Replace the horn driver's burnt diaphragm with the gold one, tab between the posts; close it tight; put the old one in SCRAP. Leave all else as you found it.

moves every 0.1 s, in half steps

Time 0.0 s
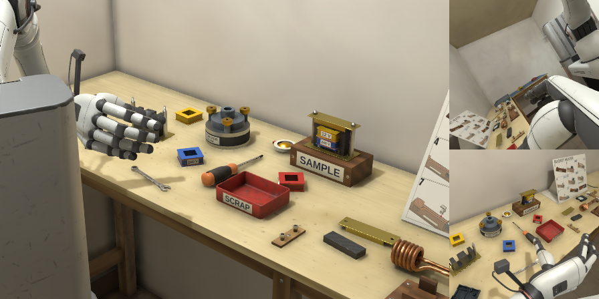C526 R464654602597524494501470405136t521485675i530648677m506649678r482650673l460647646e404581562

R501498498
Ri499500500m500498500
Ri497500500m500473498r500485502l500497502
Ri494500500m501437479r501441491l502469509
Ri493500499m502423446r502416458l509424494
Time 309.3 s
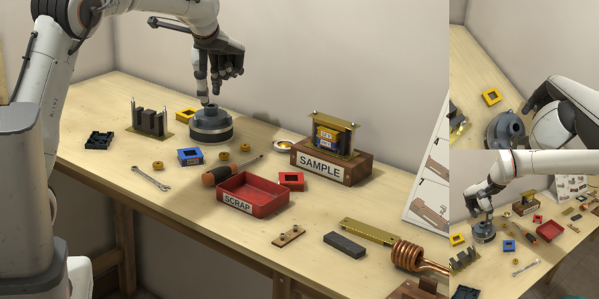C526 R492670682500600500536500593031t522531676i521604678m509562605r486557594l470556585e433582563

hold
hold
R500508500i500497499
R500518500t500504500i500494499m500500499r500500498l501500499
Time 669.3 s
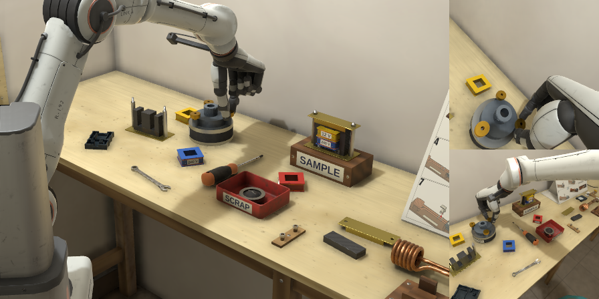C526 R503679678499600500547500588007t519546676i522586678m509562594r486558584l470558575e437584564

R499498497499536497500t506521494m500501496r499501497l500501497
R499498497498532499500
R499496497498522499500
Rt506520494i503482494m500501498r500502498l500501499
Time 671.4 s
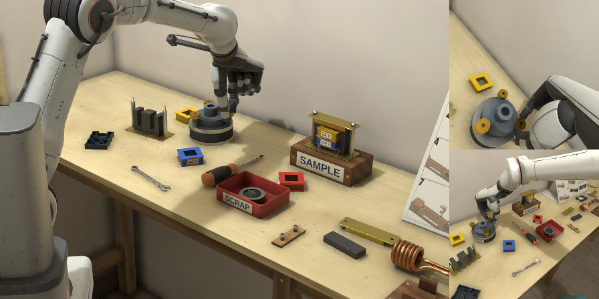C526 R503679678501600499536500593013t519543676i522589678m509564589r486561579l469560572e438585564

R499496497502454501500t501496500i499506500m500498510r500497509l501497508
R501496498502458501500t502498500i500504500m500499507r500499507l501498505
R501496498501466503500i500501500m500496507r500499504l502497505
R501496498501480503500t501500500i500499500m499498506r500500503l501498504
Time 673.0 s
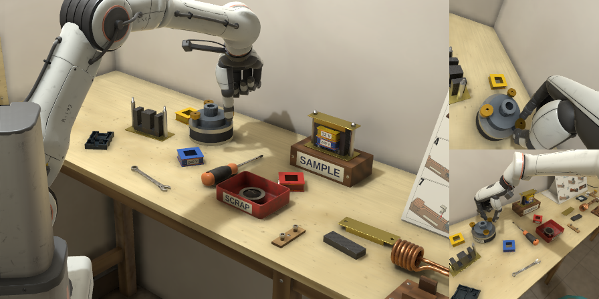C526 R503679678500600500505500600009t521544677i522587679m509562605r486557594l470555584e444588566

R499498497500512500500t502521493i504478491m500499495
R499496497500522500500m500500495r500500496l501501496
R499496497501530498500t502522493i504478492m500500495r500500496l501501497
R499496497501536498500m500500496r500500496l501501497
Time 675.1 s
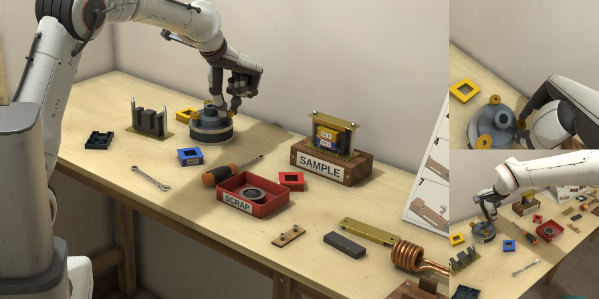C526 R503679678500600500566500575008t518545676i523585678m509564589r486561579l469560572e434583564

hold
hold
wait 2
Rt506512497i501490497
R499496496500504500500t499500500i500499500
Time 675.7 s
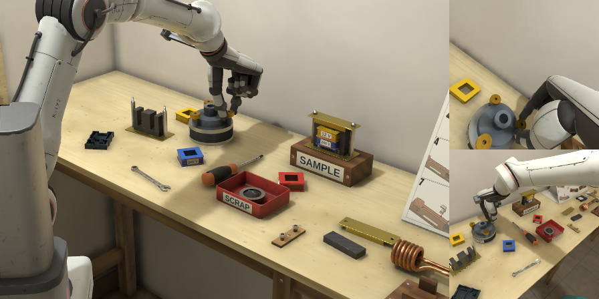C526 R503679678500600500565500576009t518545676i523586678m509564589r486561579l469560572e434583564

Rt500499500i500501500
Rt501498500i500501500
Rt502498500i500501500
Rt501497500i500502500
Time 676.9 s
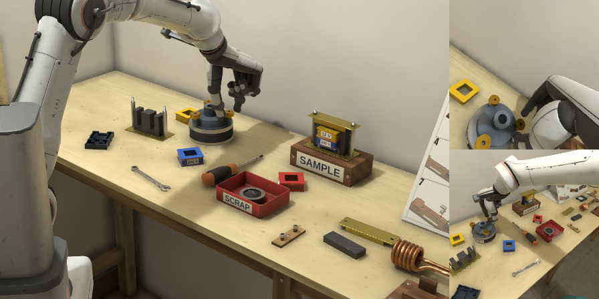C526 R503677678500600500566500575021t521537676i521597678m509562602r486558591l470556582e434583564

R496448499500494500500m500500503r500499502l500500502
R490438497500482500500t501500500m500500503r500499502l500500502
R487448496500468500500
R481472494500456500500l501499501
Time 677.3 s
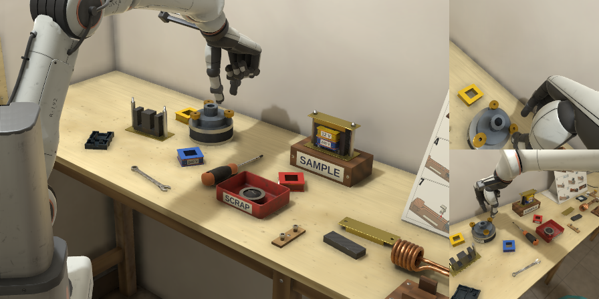C526 R501666678500600500552500585021t521537676i521597678m509562605r486557593l469556584e433581561

R478494495500450500500
R478500495500446500500
R477500495499446502500
R477500493501444503500
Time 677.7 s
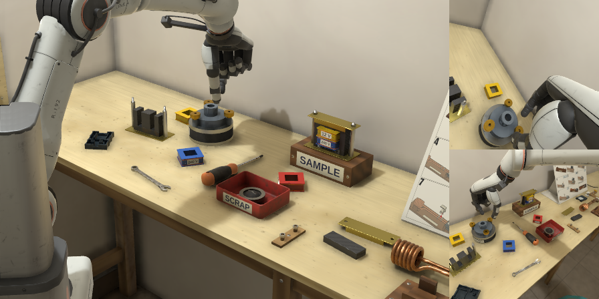C526 R496666677501600499515501599021t521537676i521597678m509562605r486557594l470555584e435582561

R475500494501440503500
R473500493499438502500
R472500495499438502500
R473500493499438502500
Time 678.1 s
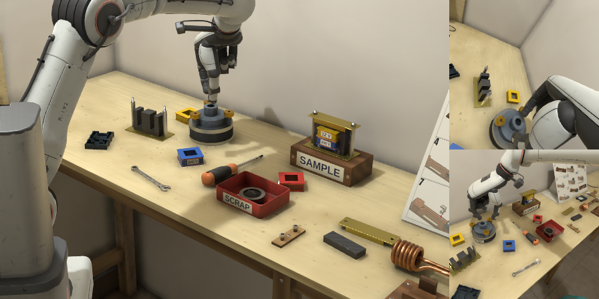C526 R490666676501600500468500595021t521537676i521597678m509562605r486557594l470555584e441586564

R475500494499436502500
R473500493499438504500
R473502493497438503500
R475504494497442501500
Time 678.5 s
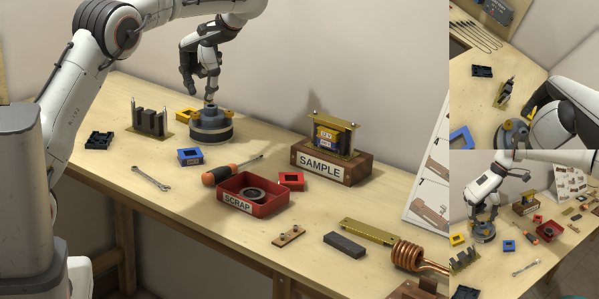C526 R485666676501600501429500570021t521537676i521597678m509562605r486557594l470555584e447594573

R477506493497448501500
R483516495497464501500
R492530498497484503500
R497526497
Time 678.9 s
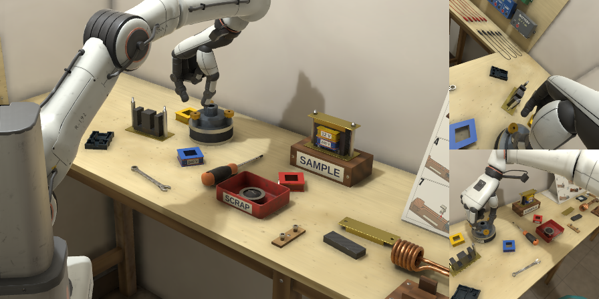C526 R482670675500600500415500553021t521537676i521597678m509562605r486557594l470555584e450602579

hold
R497498497500500500500
hold
Rt500501500i500499500
R498508499t500503500i500497500
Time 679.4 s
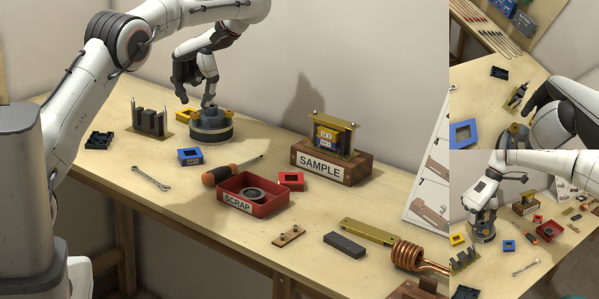C526 R482671675500600500415500553020t521537676i522596678m509562605r486557594l470555584e451602579

R498518499t500500501i500499500
R498524499t500504499i500496499
R499522497t500499500i500499500
R499522497
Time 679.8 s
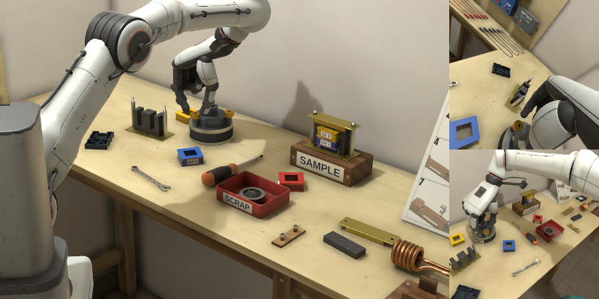C526 R482676675500600500415500553017t522539676i522594678m509562605r486557594l470555584e451603580

R499520497t500498501
R499512497
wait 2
Rt500503500i500499500
Rt500506500i500495500
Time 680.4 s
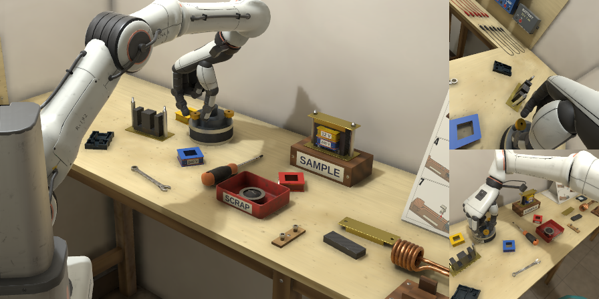C526 R482678675500600500415500553018t522539677i522594678m509562605r486557594l470555584e451603580

Rt500506500
R498500499500502500500t500506500i500495500
Rt500506500i500495500
Rt500506499i500495500
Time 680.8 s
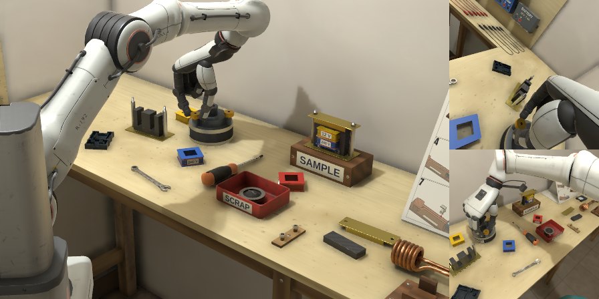C526 R482678675500600500416500554010t522544677i522589678m509562605r486557594l470555584e451603580

R498500499500502500500t500502499i500497500
R498500499500504500500t500510497i501492497m500500499r500500499l500500499
R499500497502512501500t501518495i502484495m500500495r500500496l500501497
R499500497502524501500t502525492i503479492l501501496
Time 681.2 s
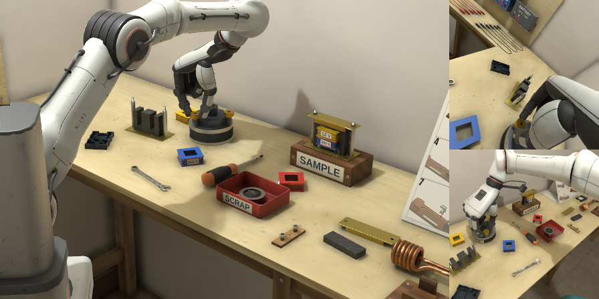C526 R482679675500600500418500557008t521545677i522586678m509562604r486557592l470555583e450601578

R499498497502532501500m500500495r500500496l501501496
R499498497502536501500i504479493m500500496r500500496l501501496
R501498498502538501500t506524493m500500496r499500496
R500498500502538501500m500500496r499501496l500501497
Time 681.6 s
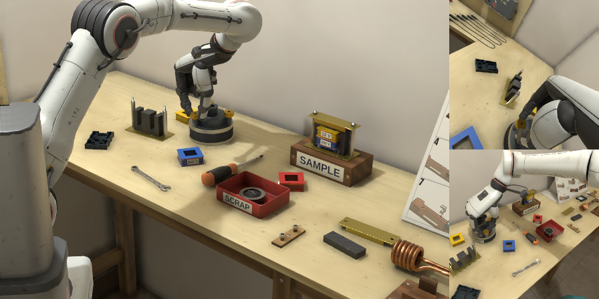C526 R482679675500600500436500577007t517546676i523586678m509562598r486557587l470557578e446593572

R500498500501538498500t508524493m500500496r500501496l500501497
R499498497501538498500m500500496r500501496l500501497
R499498497503536499500m500500496r500501496l500501497
R499498497503534499500t508524493m500500496l500501497
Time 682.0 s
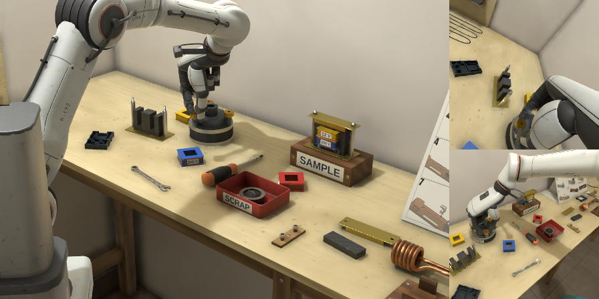C526 R482679675499600500460500592007t518546677i524586678m509562593r486558582l469558574e441587567

R499498497503520499500m500501497r499502498
Rt510524493m500502498
R501498498500502500500
Rt511524492r500502499
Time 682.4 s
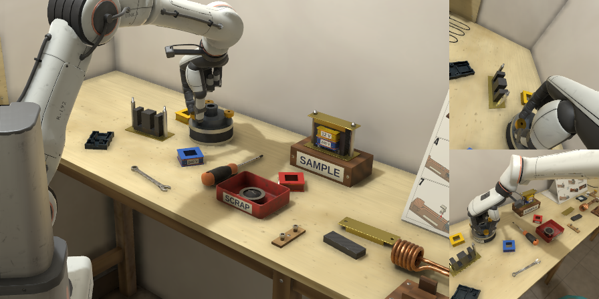C526 R482679675500600500468500595008t518546677i524586678m510564589r486560580l469559572e439585565

hold
hold
hold
Rt505512497i500489497
R498498499t499500500i500499500
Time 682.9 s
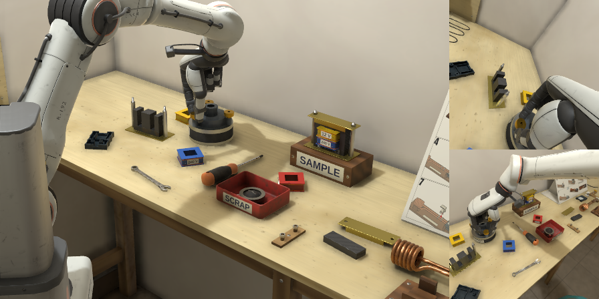C526 R482679675500600500468500595009t518546677i523587678m510564589r486561580l469559572e439585565

Rt500499500i500501500
Rt501499500i501502500
Rt501499500i500502500
R499498497t501498500i500503500
Rt502491500i498509500m500498506r500497504l501498505
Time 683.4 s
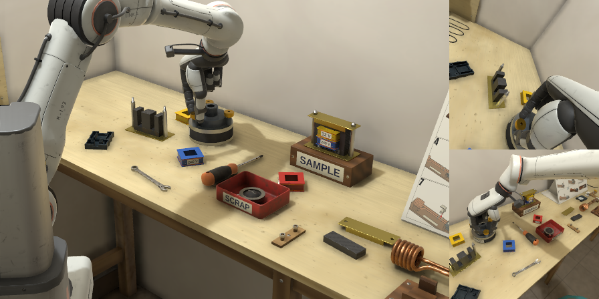C526 R482679675500600500469500595014t518542677i524590678m510564589r486561580l469559572e439585565

Rt503486499i498516499m500497510r500496505l500498505
Rt502489500i498512500m499497511r500498509l501497505
Ri499505500m499500509r500499505l501499506
Rt501499500m499501506r500500504l501500505
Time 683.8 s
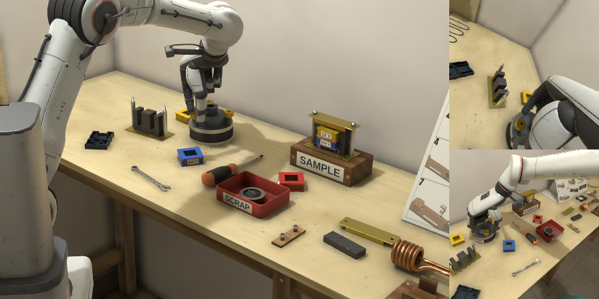C526 R482679675500600500469500595031t520530677i522604678m509561602r486557588l470556580e439585565

Rm500500503r500500503l500500504
Rm500500502r500500503l500500503
Rr500500503
R499486497r500500503l501500502
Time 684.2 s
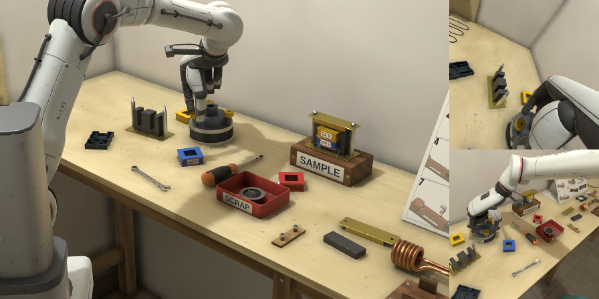C526 R482679675500600500469500595031t521530676i522603678m509561605r486557592l469556584e439585565

R499466497
R500448500500506500500
R505438504500518500500
R512446510500534500500
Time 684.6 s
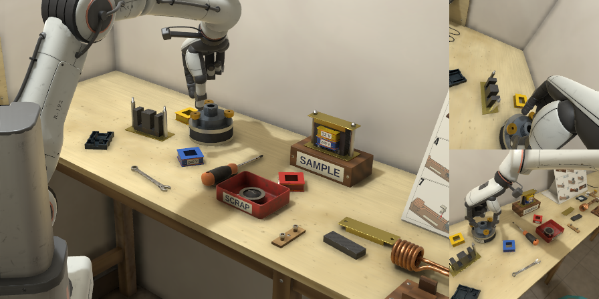C526 R483668676500600500478500598031t521530676i522603678m509561605r486557593l470556585e437583562

R517474514500550500500
R518494516500556500500
R515498517501554498500
R516498516501554498500
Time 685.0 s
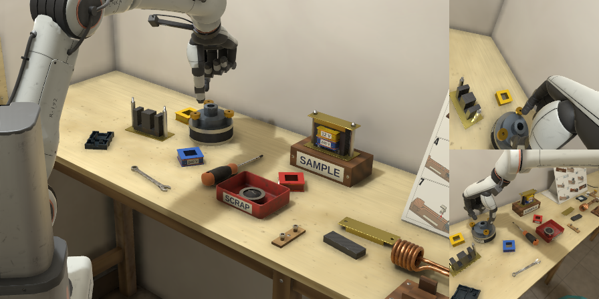C526 R487666680499600500519501598031t521530676i522603678m509561605r486557593l470556585e433581560

R514500515501552498500
R514500515501548498500
R509504511501534496500
R505508506501520496500
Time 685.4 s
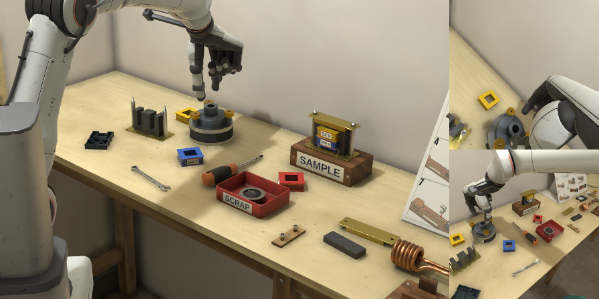C526 R490667683499600500548500588031t521530676i522603678m509561605r486557593l470556585e430581562

R502506501
hold
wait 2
R499498497500500500500i499500500
Rt500493502i500509502m500500509r500499503
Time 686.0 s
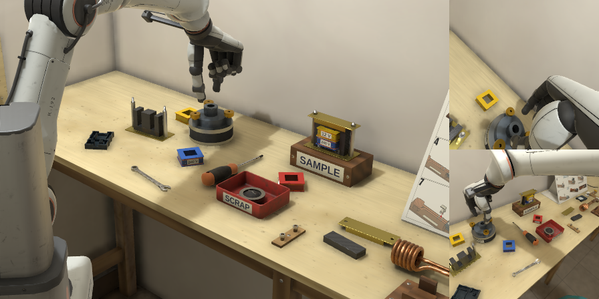C526 R491667683500600500550500587031t521530676i521604678m509561605r486557594l470556585e430581562

Rt500478503i502522503m498509536r499499526l502496511
Rt500465501i505535500m497544564r497519560l500504543
Rt501466498i507534497m494578560r495569573l494542567
Rt500475496i507522496m497573534r496589550l489586550
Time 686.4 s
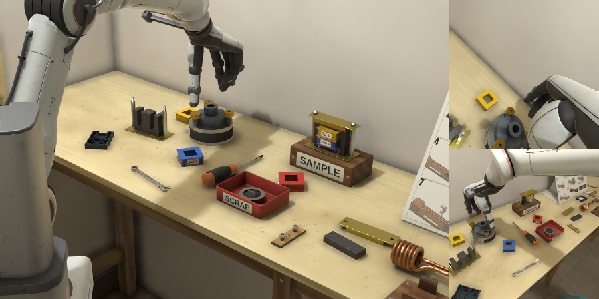C526 R491667683500600500550500587118t521492677i527643678m503619677r482598668l468576646e430581562

Rt500488497m503539507r500561518l490579518
Rm502518499r501527499l497544494
Ri500501500r501512498l500515493
hold
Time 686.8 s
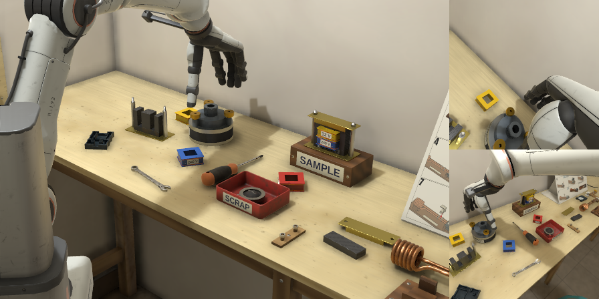C526 R491667683500600500550500587136t521485675i530649677m505649678r482646673l462639650e430581562

R501504498i500497501m500499500r500503499l498508496
R501518498t500506502i500495502m500496501
R503534499t500503501i500499500m500497500
R503542499
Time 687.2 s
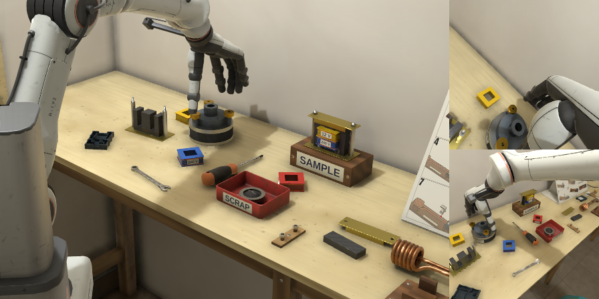C526 R491673683500600500550500587136t521488676i530644678m505646678r482647672l461641649e431582563

R501544498
R499544497
R499546497
R501544498
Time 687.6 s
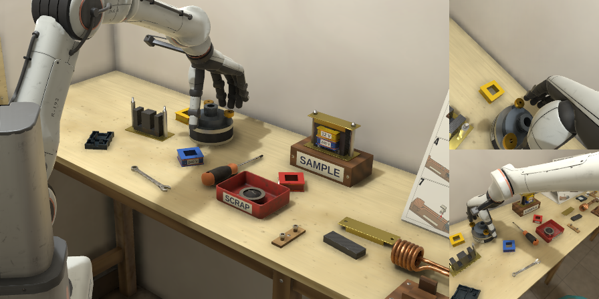C526 R491683683500600500550500587136t521487676i530645678m505646678r482647672l461642649e432583565

R501542498
R499536497
R499526497
R499512497
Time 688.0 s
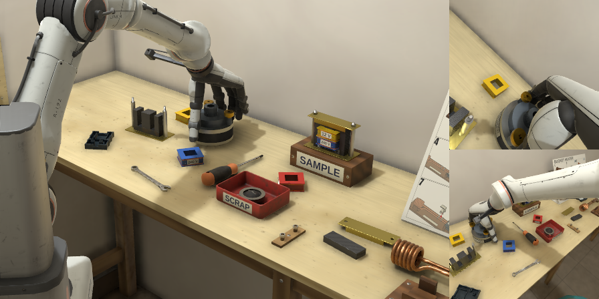C526 R491690683500600500550500587136t521487676i530645678m505646678r482647672l461642649e433585568

hold
hold
Rt501501500
Rt501500500i500495500m500496500r500495500l499495502
Ri500494500m500494500r500494500
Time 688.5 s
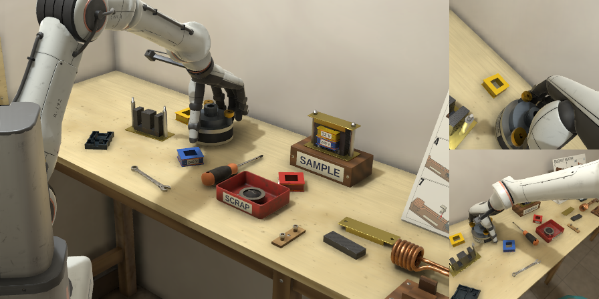C526 R491691683500600500550500587134t521487676i530642678m505644678r483644672l461636651e433585568

Ri500494500r500494500l500495503
Ri500494500m500494500r500494500l500495502
Ri500494500m500494500r500494500l500495502
Ri500494500m500494500r500494500l500498501
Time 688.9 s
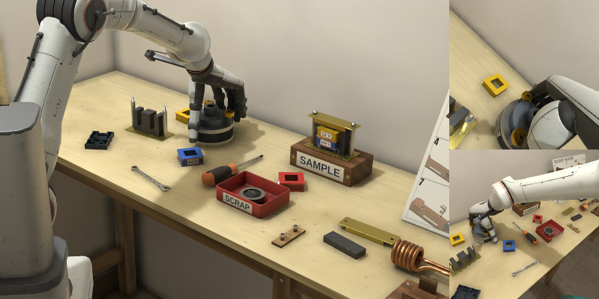C526 R491691683500600500550500587127t521486676i530634678m506636678r483636672l461629654e433585568

Ri500494500m500494500r500494500l500496501
Ri500494500m500495500r500494500l500496501
Ri500494500m500495500r500494500l500494501
Ri500499500m500495500r500494500l500495500
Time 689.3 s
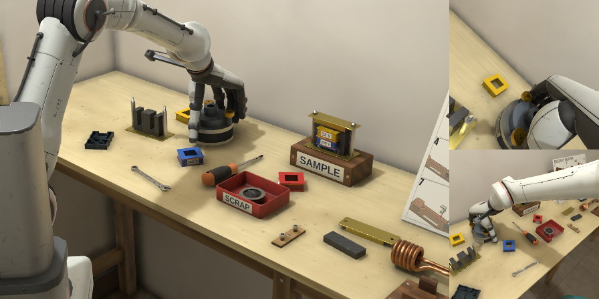C526 R491691683500600500550500587122t521486676i530629678m506630678r483629672l461623655e433585568

Rm500495500r500494500l500496500
Rt500510502i500495500m500499500l500504500
Rt500525505i500487501m500496500
Rt501539505i499479501m500491500
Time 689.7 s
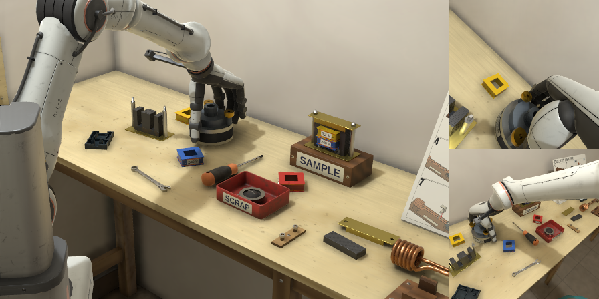C526 R491691683500600500549500587111t520496678i530629678m506629678r483624672l461627655e433585568

Rt502542503i499474500m500486499
Rt505535502i499472499
Rt506533501m500485499
Ri498472499
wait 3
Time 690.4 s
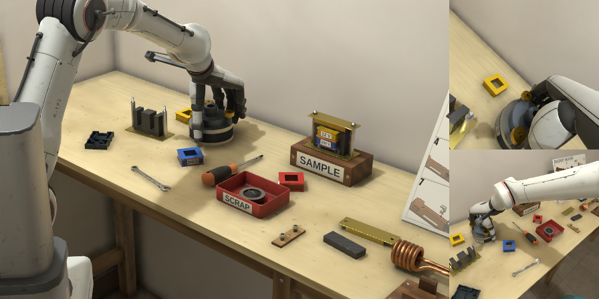C526 R491691683500600501548499588104t519503679i530628678m505628678r483624672l461626655e433585567

hold
Rt507532501i498472499
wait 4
R497496501
hold
Rt508532502
hold
hold
hold
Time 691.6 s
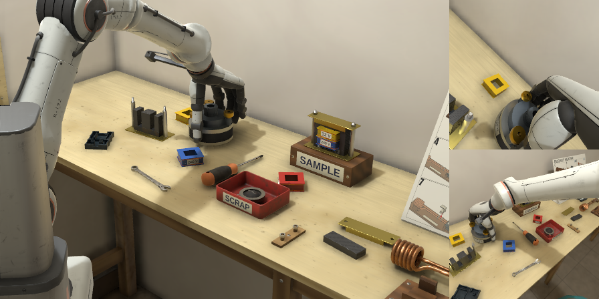C526 R491691683500600501548499588104t522502679i530628678m505628678r483624672l461626655e433585567

R498494499
R498490499
R496486499t503532501i499471499
R496480499
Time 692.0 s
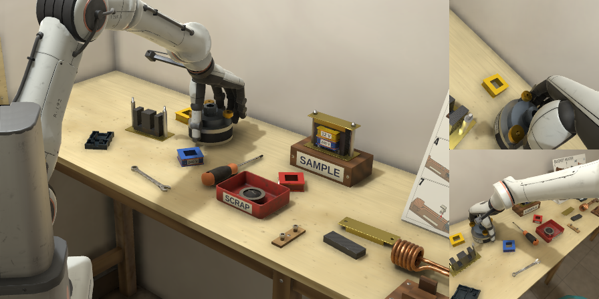C526 R491690683500600501549499587104t524502679i529628678m504627678r483624672l461626655e433585567

R496474499t501532501m502488499
R497466501
R497462501t498536500i500475499m501489499
R501458503500498500500
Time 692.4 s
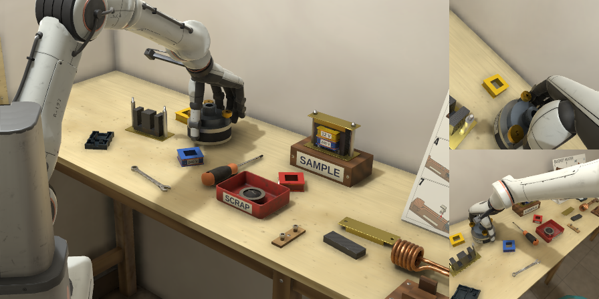C526 R491689682500600500550500587104t525503679i530628678m505627678r483624672l461626655e433584567

R504464499500492500500
R508474496500488500500
R508480496500484500500
R508480496500482500500
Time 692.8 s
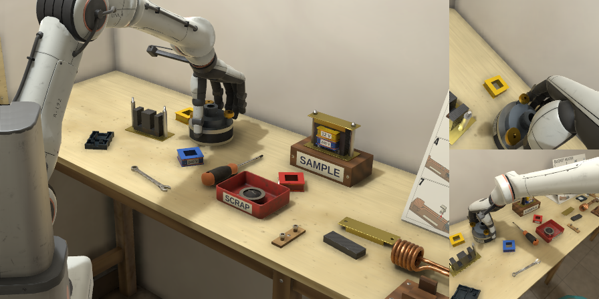C526 R492687682500600500542500591103t524503680i531628678m505627678r483624672l461626655e434584566

R508480496500484500500
R508480496500484500500
R508480496500482500500
R508466496500482500500
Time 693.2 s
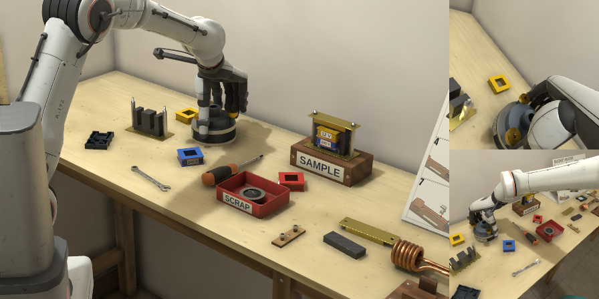C526 R493687681500600499530501595103t524503680i531628678m505627678r483624672l461626655e436585566

R508466496500484500500
R508474494502484501500
R506514494500482500500t499530496i499483498m501491499r500496500l500496500
R508506496498482499500t498526495i500481498m501493499r500493500l500493500
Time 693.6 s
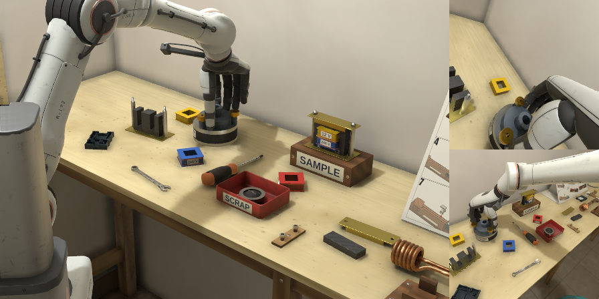C526 R495682681501600501518499598077t527517680i529615678m505616677r483623672l461624656e438585566

R508504494497482501500t496528494i500480497m500494499r500493500
R509504492497482501500t494530494i500477497m500493499r500493500l499495498
R507504490498482499500t494532493i500475496m500491499r500493500l499495499
R509502490498482499500t494535493i500472496m500488499r499491500l500492500
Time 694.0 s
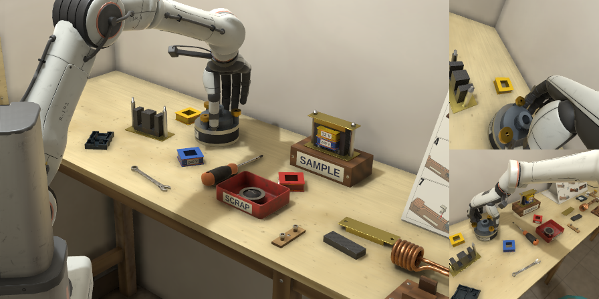C526 R496683681500600501505499600075t528517678i529615678m506613677r483613672l461615655e441587567

R510502488497480501500t493537492i500470495m500487498r499491500l500492500
R509502490496480501500
R507502490496480501500
R510502488496482501500
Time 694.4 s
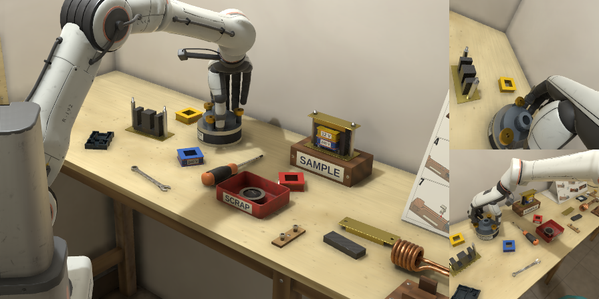C526 R498683680500600502492498600075t526516678i530614678m505611677r482605672l461607655e444589568

R510500488496482501500
R510500488494482498500
hold
R502500492496496501500
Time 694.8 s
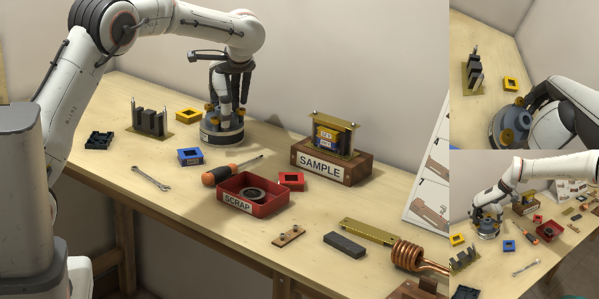C526 R499683679500600502482498598075t525516678i531614678m505611677r482605672l461607655e446591569

hold
hold
hold
R502500492494492498500
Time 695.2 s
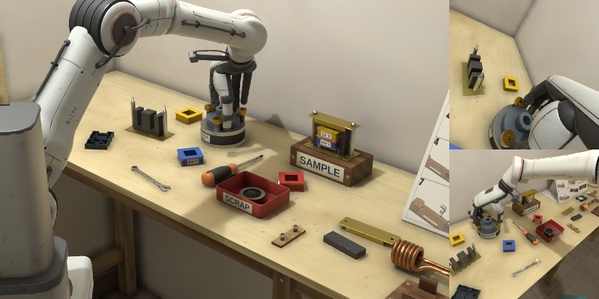C526 R499683679500600503482497598075t522516677i531613678m505611677r482605672l461607655e447591569

R505500491494484498500
R507500490494482498500
R507502490494482500500
R507506492494484500500
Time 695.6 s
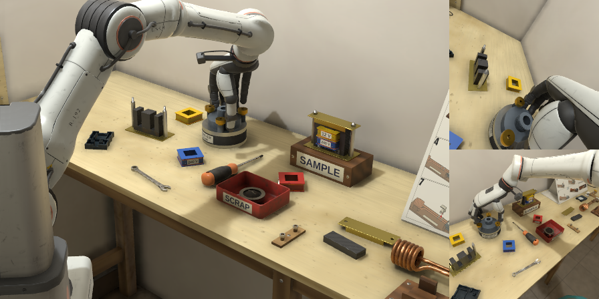C526 R501683679500600502470498595075t523516678i531613678m505611677r482605672l461607655e450594571

R505510491494488498500
R502518492
R502526492
R500532492
